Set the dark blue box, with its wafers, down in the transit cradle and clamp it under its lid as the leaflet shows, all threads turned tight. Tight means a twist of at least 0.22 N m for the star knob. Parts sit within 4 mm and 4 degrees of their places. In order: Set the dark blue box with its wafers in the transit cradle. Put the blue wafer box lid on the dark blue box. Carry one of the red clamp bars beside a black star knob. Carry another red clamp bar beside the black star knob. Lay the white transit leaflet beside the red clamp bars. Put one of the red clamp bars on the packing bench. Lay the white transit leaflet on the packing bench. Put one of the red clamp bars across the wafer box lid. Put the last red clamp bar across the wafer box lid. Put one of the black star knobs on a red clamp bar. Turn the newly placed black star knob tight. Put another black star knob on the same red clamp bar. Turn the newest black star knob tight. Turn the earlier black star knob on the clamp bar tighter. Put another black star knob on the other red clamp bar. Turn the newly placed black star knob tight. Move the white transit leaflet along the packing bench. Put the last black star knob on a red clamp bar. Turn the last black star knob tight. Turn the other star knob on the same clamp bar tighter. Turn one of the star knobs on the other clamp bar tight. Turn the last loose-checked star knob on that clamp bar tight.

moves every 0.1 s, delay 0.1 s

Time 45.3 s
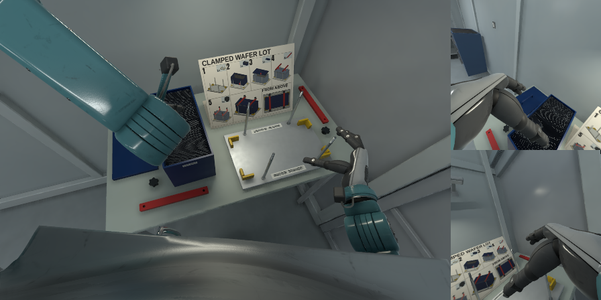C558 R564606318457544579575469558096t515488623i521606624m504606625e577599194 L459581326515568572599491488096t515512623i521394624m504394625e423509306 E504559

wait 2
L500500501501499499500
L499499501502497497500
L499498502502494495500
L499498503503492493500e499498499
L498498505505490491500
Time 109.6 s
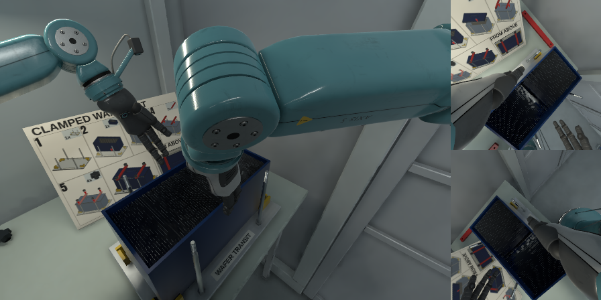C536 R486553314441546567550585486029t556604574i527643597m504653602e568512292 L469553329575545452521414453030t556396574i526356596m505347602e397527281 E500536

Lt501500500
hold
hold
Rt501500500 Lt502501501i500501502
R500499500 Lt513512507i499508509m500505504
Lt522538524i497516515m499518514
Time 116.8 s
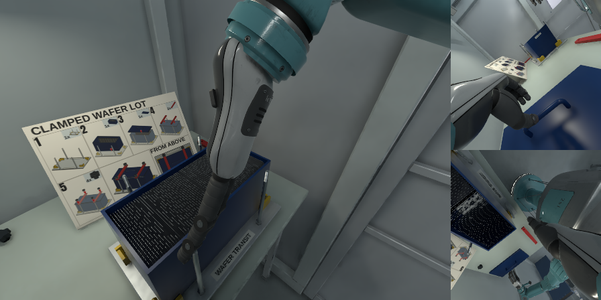C536 R481529289409536520513570430029t556604574i527643597m505653602e589512286 L339603251522595523439532428034t515478624i521429626m504429625e371551192 E500536

R505455493470505529500e528517493
R510451504469508530500e528519492 Le500503500
R516448515469512530500e528520490
R522451526468515529500e528520488
R530455537467518527500e527517485
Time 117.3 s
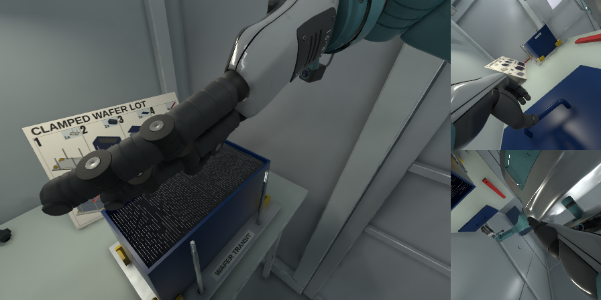C536 R486503291403498526474519405029t556604574i527643597m505653602e603521281 L339603251522595523439532428034t515478624i521429626m504429625e371552192 E500536

R537463546467520525500e527518483
R543474552467522523500e526520482
R547487556466523520500e525518480
R550500556465523516500e523516479
R552512552466522513500e522517478
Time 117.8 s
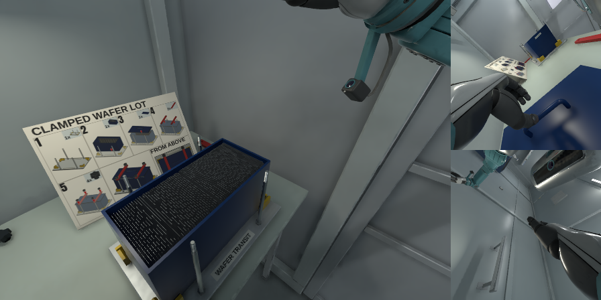C536 R505489315422489561449455427029t556604574i527643597m505653602e615528274 L339603251522595523439532428034t515478624i521429626m504429625e371552192 E500536

R552522546466520510500
R551532539466518507500
R548538529467516505500e516512477
R543542520468513504500e514511478
R537544511470510503500e512510479
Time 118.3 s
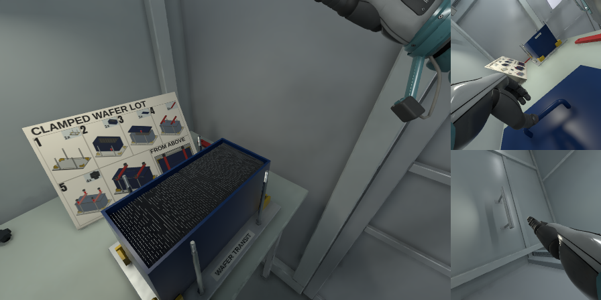C536 R532503338447525581443419488029t556604574i527643597m505653602e625535262 L339603251522595523439532428034t515478624i521429626m504429625e371552192 E500536

R533543504472508502500e510506480
R528540498474506501500e509505481
R523536494476504500500
R518532490479503500500
R515527489482502501500
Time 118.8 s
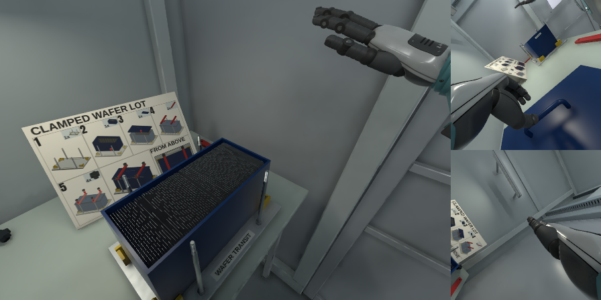C536 R550528339457564564447425539029t556604574i527643597m505653602e631538249 L339603251522595523439532428034t515478624i521429626m504429625e371552192 E500536

R512522489485501501500
R508516490488500500500
R505511492492500500500
R503507495495500500500
hold
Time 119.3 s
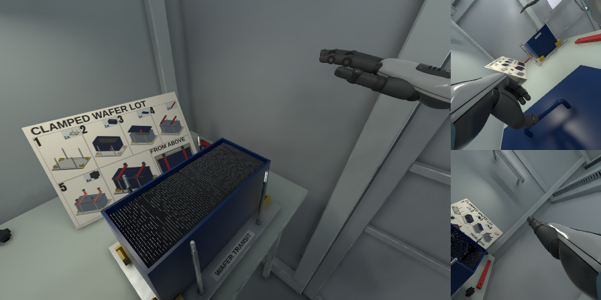C536 R555537334457576549448435555029t556604574i527643597m505653602e633539245 L339603251522595523439532428034t515478624i521429626m504429625e371552192 E500536

hold
hold
L500507500
L501515500
L501520501
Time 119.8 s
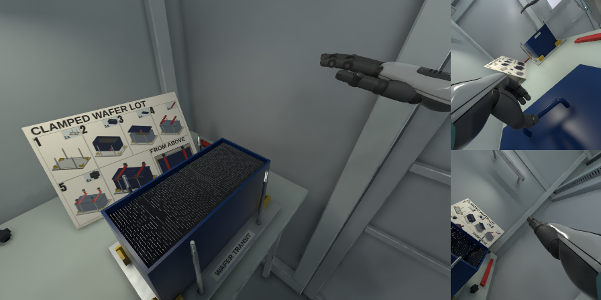C536 R555538333457577548448436556029t556604574i527643597m505653602e633539245 L339605251522595523439532428034t515478624i521429626m504429625e371552192 E500536

L501521501
L501518501e501513504
L501513501e502512502
L501507500
hold
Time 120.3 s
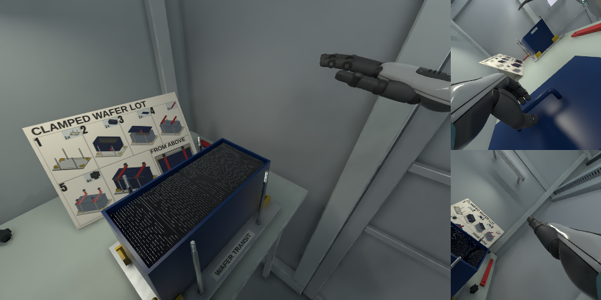C536 R555538333457577548448436556029t556604574i527643597m505653602e633539245 L340614252522595523439532428034t515478624i521429626m504429625e371558195 E500536

hold
Lt500497500i500503500m500502500
Lt500494500i500505500m500505500
Li500506500
Lt500495500i500506500m500505500
Lt500495500i500506500m500505500
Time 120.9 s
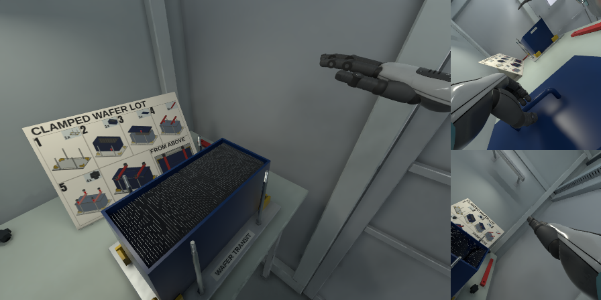C536 R555538333457577548448436556029t556604574i527643597m505653602e633539245 L340614252522595523439532428025t515473624i521433626m504433625e371558194 E500536

Lt500496500i500506500m500505500
Lt500496500i500506500m500505500
Lt500495500i500506500m500505500
Lt500495500i500506500m500505500
Lt500495500i500501499m500505500
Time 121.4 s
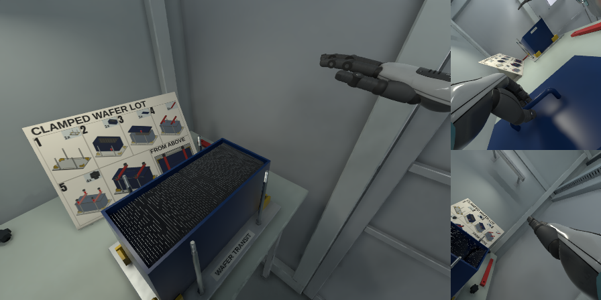C536 R555538333457577548448436556029t556604574i527643597m505653602e633539245 L340614252522595523439532428011t515467625i521442626m504440625e371558194 E500536

Lt500500499m500505500
Lt500496498i500506498m500501499
Lt501492497i500509498m500501498
Lt501489497i500509498m500501498
Lm500502499
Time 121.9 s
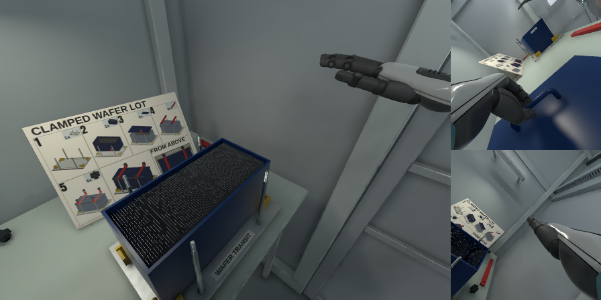C536 R555538333457577548448436556029t556604574i527643597m505653602e633539245 L340614252522595523439532428007t515465624i522444626m504443625e371558194 E500536

hold
hold
L500491501
L500483501
L500479501
L500477501
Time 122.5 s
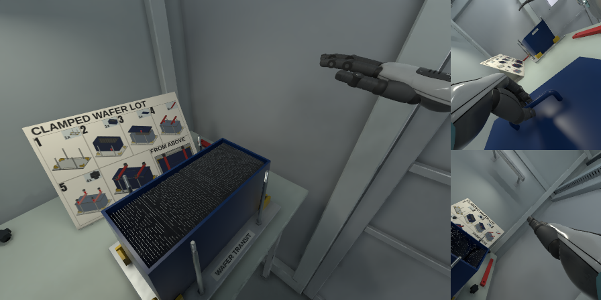C536 R555538333457577548448436556029t556604574i527643597m505653602e633539245 L340610252522595523439532428007t515465624i522445626m504442625e371556194 E500536

L498472503500501499500
L496467506500503499500
L496463509500504500500
L498461512500506500500
L506461516500511500500
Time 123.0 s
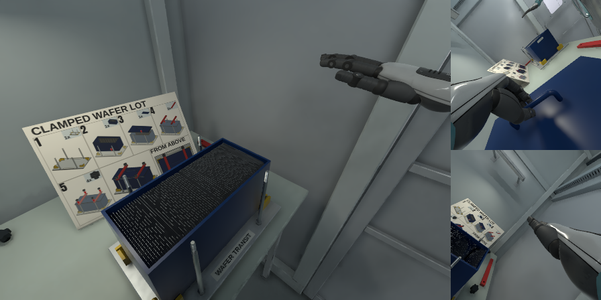C536 R555538333457577548448436556029t556604574i527643597m505653602e633539245 L339591256524595522435532431007t514465624i522445626m504442625e369550197 E500536

L515462520500516500500
L523464523500518500500
L529466525500519500500
L535468526500518500500
L538470527500517499500
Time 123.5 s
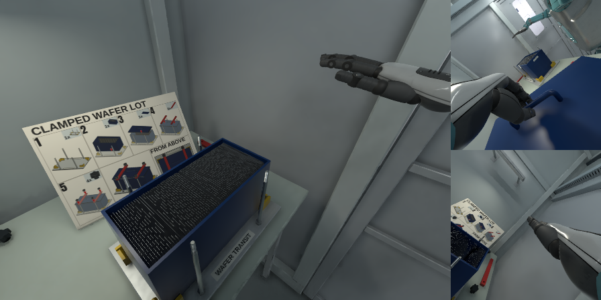C536 R555538333457577548448436556029t556604574i527643597m505653602e633539245 L349575266528595514418531452007t514465624i522445626m504442625e366546205 E500536

L541474527500516499500
L544477527500516499500t503490497
L545479527501515500500
L546480527501514500500
L546483526500514499500
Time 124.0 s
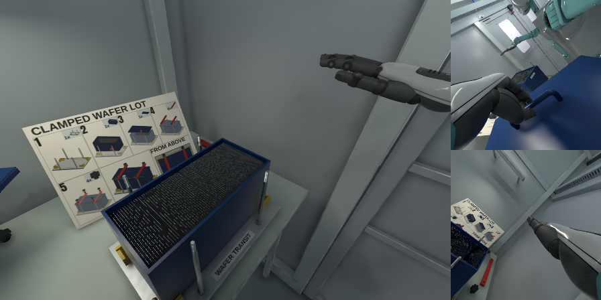C536 R555538333457577548448436556029t556604574i527643597m505653602e633539245 L372562280531595506408531478007t515465624i522445626m504442625e365542215 E500536

L547485526500514499500
L548486526500513499500
L549486525500513499500
L549488525500513500500
L549490525501513500500e508487538
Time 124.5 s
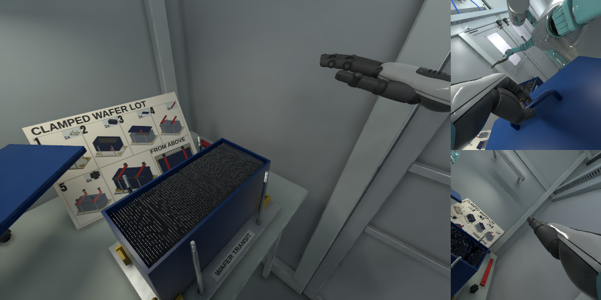C536 R555538333457577548448436556029t556604574i527643597m505653602e633539245 L397555294532595497405532502007t515465624i522445626m504443625e365539232 E500536

L550491525501513499500
L550491524500513499500
L550494523500513500500
L551495523500514500500
L551496523501514500500
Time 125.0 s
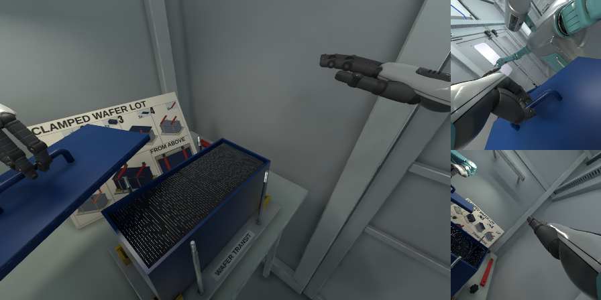C536 R555538333457577548448436556029t556604574i527643597m505653602e633539245 L426551308530595488409532527007t515465624i522445626m504443625e376532259 E500536

L552497523501514500500e534491543
L552499522500514500500e539490541
L552500521500514499500e544492540
L551503519500514499500
L549505518501513500500
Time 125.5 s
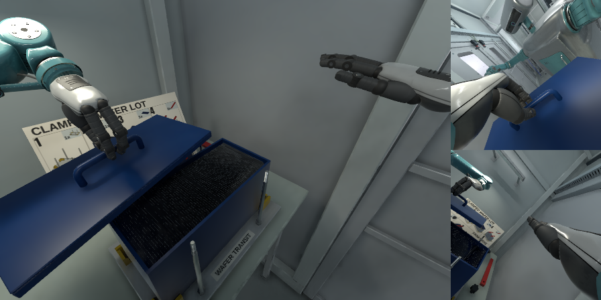C536 R555538333457577548448436556029t556604574i527643597m505653602e633539245 L453551320526595481420532550007t515465624i522445626m504443625e397529281 E500536

L546507516501510500500
L543508513501508500500
L536509510501505500500e537501515
L529510507500503500500e528501509
L522510504
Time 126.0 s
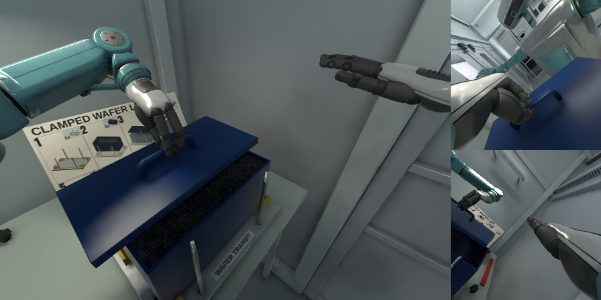C536 R555538333457577548448436556029t556604574i527643597m505653602e633539245 L472555326523595478427532560007t515465624i522445626m504443625e416530291 E500536

L519511503
L518510502e512510504
L516509502
L510506501
hold
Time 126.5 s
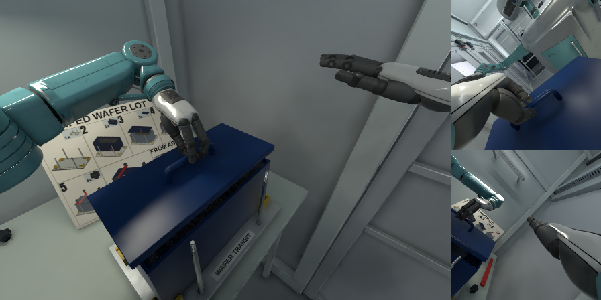C536 R555538333457577548448436556029t556604574i527643597m505653602e633539245 L482561328523595478427532561007t515465624i522445626m504443625e425534294 E500536

hold
hold
L501502500500499501500
L502506500499499501500
L502509500498498501500
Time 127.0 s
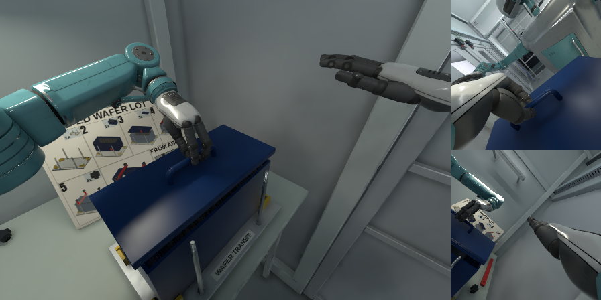C536 R555538333457577548448436556029t556604574i527643597m505653602e633539245 L483562328523595478427532560007t515465624i522445626m504443625e425534294 E500536

L502509500498498502500
L502508500
L502506500499499501500
hold
hold
